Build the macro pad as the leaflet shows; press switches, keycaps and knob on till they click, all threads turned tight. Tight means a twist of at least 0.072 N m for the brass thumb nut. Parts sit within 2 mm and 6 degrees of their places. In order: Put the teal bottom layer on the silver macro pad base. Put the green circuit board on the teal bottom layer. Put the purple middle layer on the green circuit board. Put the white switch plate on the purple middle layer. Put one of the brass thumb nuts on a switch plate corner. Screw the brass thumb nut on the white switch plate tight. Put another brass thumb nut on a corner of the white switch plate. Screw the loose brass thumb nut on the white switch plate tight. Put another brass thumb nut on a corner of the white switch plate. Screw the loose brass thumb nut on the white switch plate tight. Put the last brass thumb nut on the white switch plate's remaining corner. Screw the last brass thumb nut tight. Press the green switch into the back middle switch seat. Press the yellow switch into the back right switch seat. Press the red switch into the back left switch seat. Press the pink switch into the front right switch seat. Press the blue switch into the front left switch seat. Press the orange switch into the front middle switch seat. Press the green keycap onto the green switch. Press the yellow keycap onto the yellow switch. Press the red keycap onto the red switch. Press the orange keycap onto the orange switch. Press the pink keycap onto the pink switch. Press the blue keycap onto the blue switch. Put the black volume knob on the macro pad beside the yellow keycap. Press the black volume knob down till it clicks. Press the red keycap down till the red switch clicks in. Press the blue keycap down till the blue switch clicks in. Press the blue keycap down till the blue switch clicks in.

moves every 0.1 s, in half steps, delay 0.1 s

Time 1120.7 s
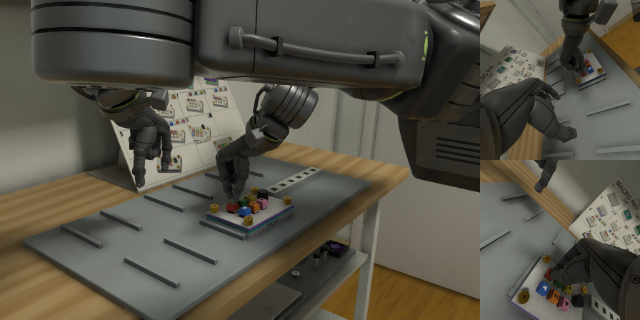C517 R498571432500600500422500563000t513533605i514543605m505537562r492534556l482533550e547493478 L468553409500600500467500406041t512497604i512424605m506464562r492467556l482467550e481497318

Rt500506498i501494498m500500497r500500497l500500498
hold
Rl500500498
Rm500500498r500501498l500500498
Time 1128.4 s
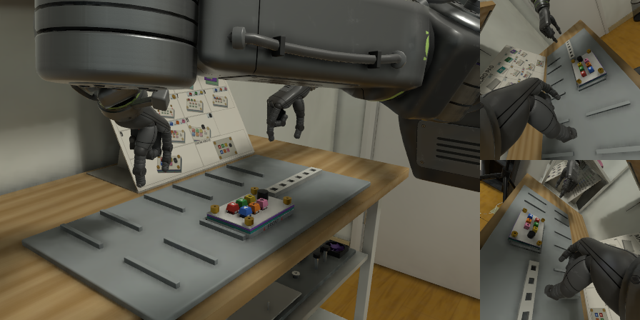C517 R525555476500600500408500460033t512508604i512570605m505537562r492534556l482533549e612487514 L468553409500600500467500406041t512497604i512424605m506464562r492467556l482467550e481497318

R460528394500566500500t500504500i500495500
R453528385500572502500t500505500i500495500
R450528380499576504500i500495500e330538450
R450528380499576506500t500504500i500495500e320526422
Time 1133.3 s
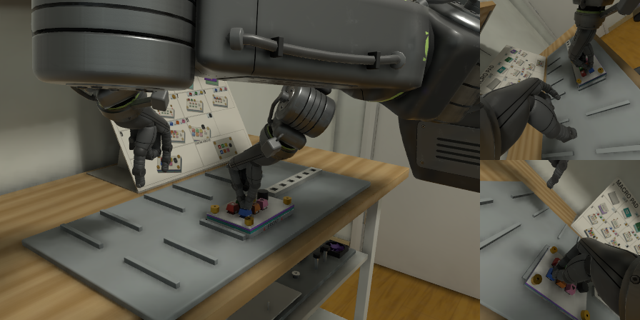C517 R504573427499600500422499563000t511534605i514540605m505537560r492534554l482533549e545492475 L468554409500600500467500406041t512497604i512424605m506464562r492467556l482467550e481497319

Rt508533482i506473481m500500497r500500498l500500498
Rt505491505i497518509
Rt505493505i497517511m500498501r500501500l500501500
Rt505493505i496517510m500499500r500500501l500500501
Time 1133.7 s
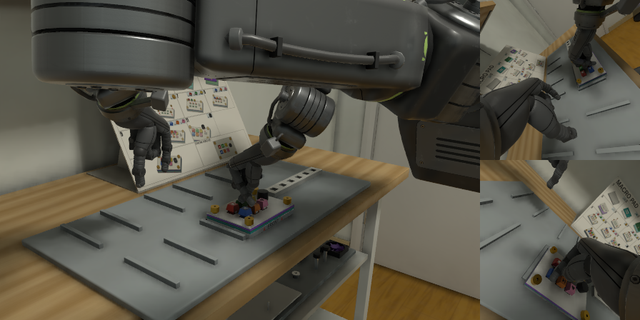C517 R504573427499600500422499563000t507548599i518521594m505539557r492534551l482533546e545492475 L468554409500600500467500406041t512497604i512424605m506464562r492467556l482467550e481497318

R504500501t503489503i498519508m500499501r500500502
R504502503t503474504i497532508m500499501l500499502
Rt503462502i497543505m500500501r500500502l501499502
Rt504468501i499534502m500499503l501499502
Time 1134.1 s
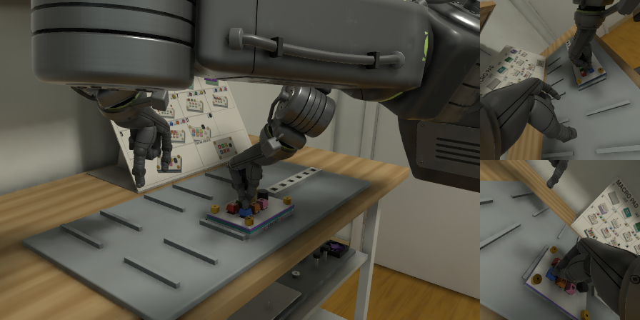C517 R504573427499600500422499563000t506539603i515540605m505538559r492534553l482533547e545492475 L468553409500600500467500406041t512497604i512424605m506464562r492467556l482467550e481497318

R504502501t503474498i499523498r500500502
R502500502500500500500t502488499i499522496l500500501
Rt502494500i499524494
Ri499525491r500500501
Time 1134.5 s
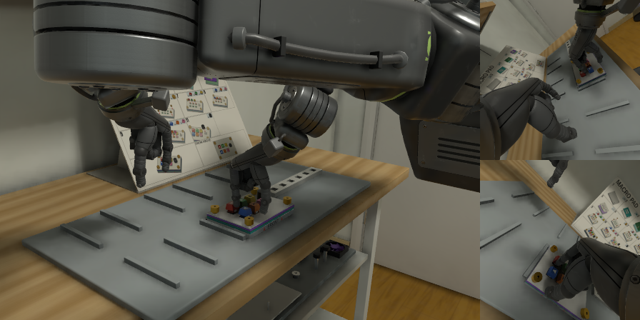C517 R505573426499600500422499562033t511503604i514561608m505537562r492534555l482532549e545493475 L469553408500600500467500406041t512497604i512424605m506464562r492467556l482467550e481497319

Ri499525493
Rt500501500i498514496
Rt500501500i499496503
Ri500490505
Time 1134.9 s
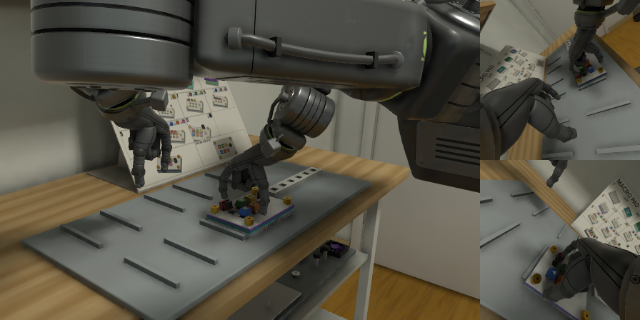C517 R504573427500600500422500562047t512502604i513587600m505537562r492534555l482532550e545493475 L468554409500600500467500406041t512497604i512424605m506464562r492467556l482467550e481497319

Ri501490504
hold
Ri500497501
R502498500
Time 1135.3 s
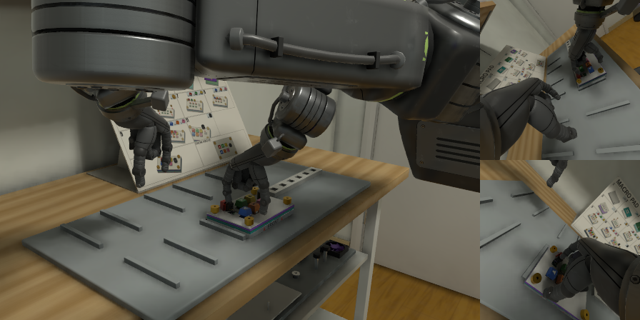C517 R504573427499600500422500562041t512503604i513577605m505537562r492534555l482532550e545493475 L468553409500600500467500406041t512497604i512424605m506464562r492467556l482467550e481497318

R502490500
R504478501500498500500
R509464514500490500500
R516456534500478500500e538478554
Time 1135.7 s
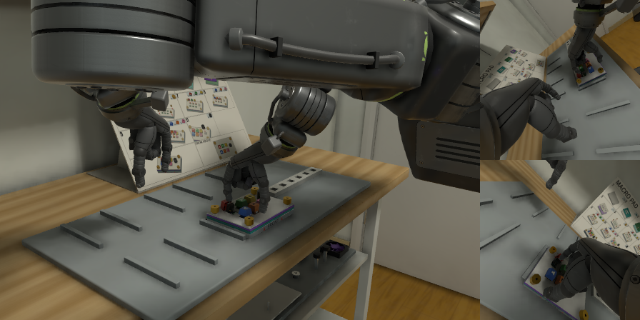C517 R504571427499600500422499562040t512503604i512575605m505537562r492534555l482532550e546492475 L468554409500600500467500406041t512497604i512424605m506464562r492467556l482467550e481497318

R527456562500462500500
R536462587500446500500
R545466605500434500500
R549466612500428498500e651460615
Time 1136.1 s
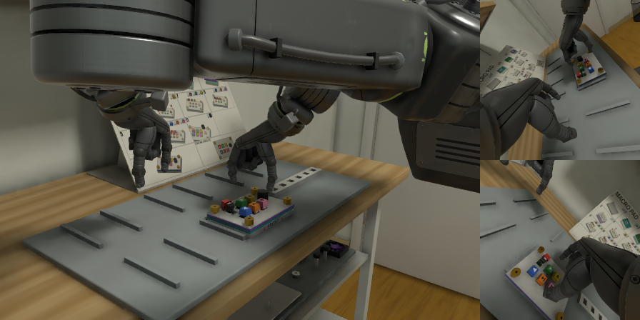C517 R507565436499600500411500546040t512503604i512575605m505537562r492534555l482532550e555487488 L468554409500600500467500406041t512497604i512424605m506464562r492467556l482467550e481497318

R553466614500424498500e666458598
R553464614500424498500e671462576
R551466612500424500500e668480559
R548466609498428500500e651490542
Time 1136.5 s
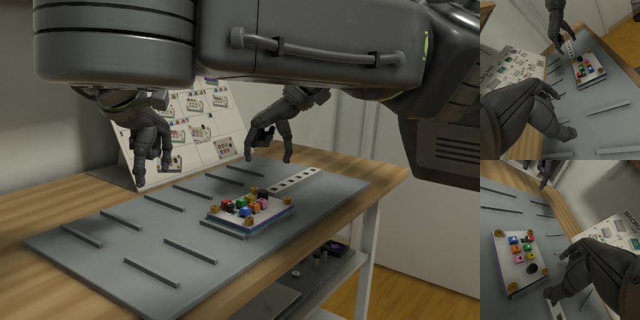C517 R516559455501600501400501503040t512503604i512575605m505537562r492534555l482532550e583480506 L468554409500600500467500406041t512497604i512424605m506464562r492467556l482467550e481497318

R543468604498434502500e627506529
R536470597500440502500e605532525
R528482577500450502500e577556523
R522494555498462500500e548556517
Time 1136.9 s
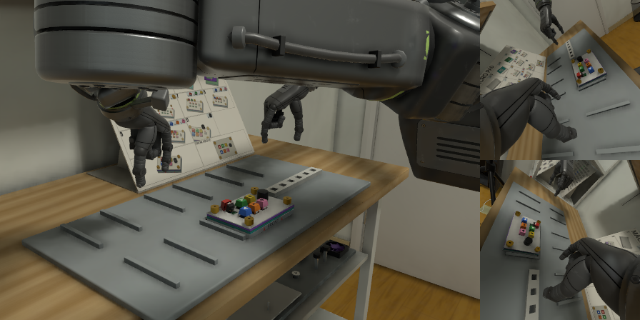C517 R524554473500600501407500464040t512503604i512575605m505537562r492534555l482532550e607481512 L468553409500600500467500406041t512497604i512424605m506464562r492467556l482467550e481497318

R516502532498476500500e524542511
R509504516
hold
hold
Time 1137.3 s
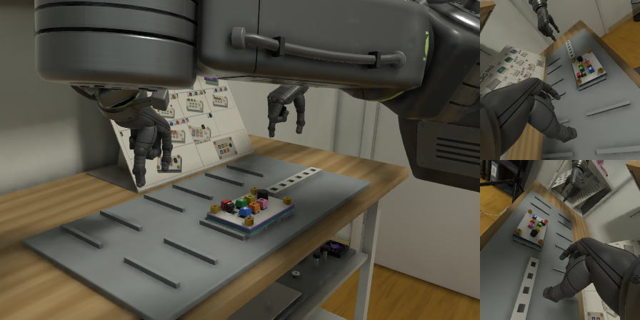C517 R526553481500600500415499448040t512503604i512575605m505537562r492534555l482532550e614489514 L468553409500600500467500406041t512497604i512424605m506464562r492467556l482467550e481497318

hold
hold
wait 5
R512494502500502500500 L511504508497502495500t500495500i500503500
R523490507500506500500 L522510521494504489500t500490500i500509500
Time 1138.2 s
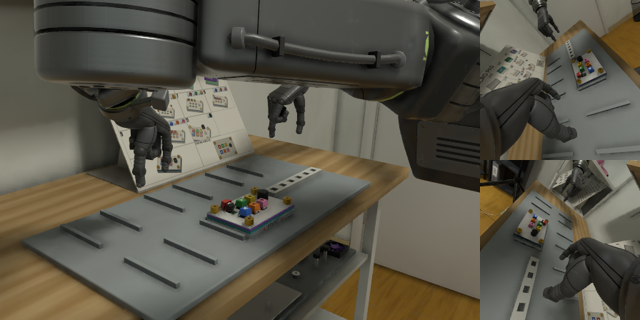C517 R526553481500600500415500448040t512503604i512575605m505537562r492534555l482532550e614489515 L468554409500600500467500406041t512497604i512425605m506464562r492467556l482467550e481497318

R538482514500510500500 L541520539490506478500t500487500i500512500
R548480517500512500500 L557528554486508469500t500489500i500512500
R544486517500510500500 L570536569481510462500t500490500i500512500
R534496513500508498500 L577542576480512457500t500492500i500505500e460508619
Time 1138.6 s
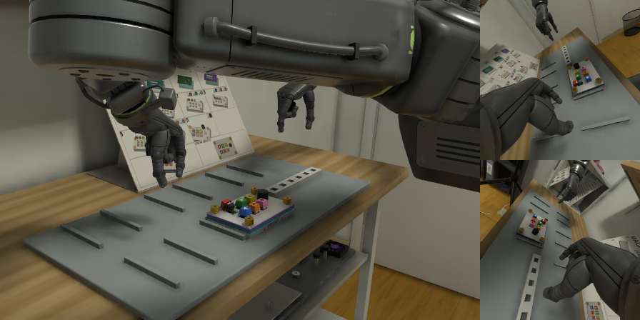C517 R533551483499600500412499453040t512503604i512575605m505537562r492534555l482532550e621489514 L476557415514599493463498407021t512485604i512437605m506464562r492467556l482467550e477496326

R521502506 L580544579481512453500t500503500e466522624
R510502502e508508500 L577542576482510456500t501493499i501511498m500500499r500500499l500500499e473534617
L567536564487508461500t501500500i500503500m500499500r500499500l501500500e483548595
Re500508502 L554532549492506470500t500496500i500501500e492552572
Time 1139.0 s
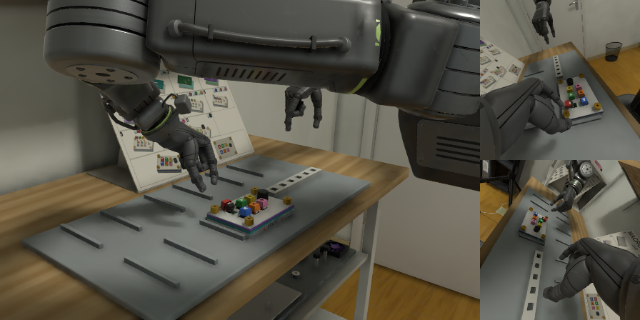C517 R536551484500600500411500455040t512503604i512575605m505537562r492534555l482532550e626490514 L489564428538590479456498410012t513480604i513446605m506464562r492466555l482467550e471499346

L535526529494504480500t501494499i501505499e495542546
L521524516496502489500t500499500i500498500
L511514506
Lr500501500
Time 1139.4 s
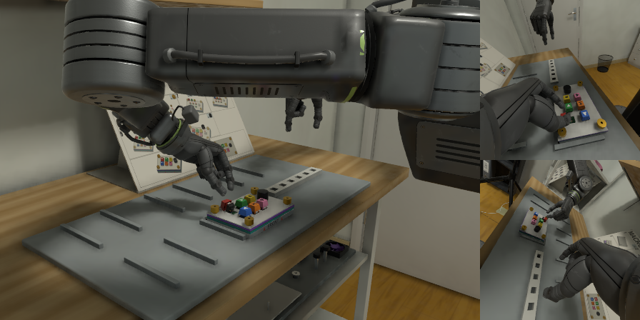C517 R536551484501600500411501455040t512503604i512575605m505537562r492534555l482532550e626492514 L496569434548584474453499411008t513476604i513447605m506463562r492466556l483467550e470506356

hold
L500500498
hold
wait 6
L500510498
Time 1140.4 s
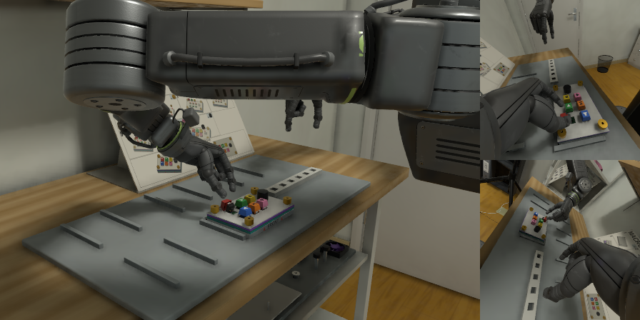C517 R536551484501600500411500455040t512503604i512575605m505537562r492534555l482532550e626492514 L496570434548584474454499411012t513477604i513444605m506463562r492467556l483467550e470507357

L500520498502500498500
L500526498
L500524498
L502520498500500500500
